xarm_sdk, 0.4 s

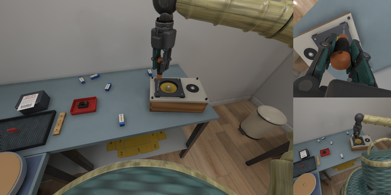R 600 -32 294, -1 -1 -100, 62 79 -1, 30. Base. Head 3 46. Camera 131 4 569, 69 4 -72, 6 -100 0
arm.set_servo_cartesian([599.8, -32.4, 294.3, -179.2, -0.2, 142.0])
arm.set_gripper_position(230)
base.move(0.0, 0.0, 0.0)
head.move(3.3, 45.9)

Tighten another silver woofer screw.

arm.set_servo_cartesian([601.6, -30.9, 294.3, -179.4, 0.1, 190.3])
arm.set_gripper_position(0)
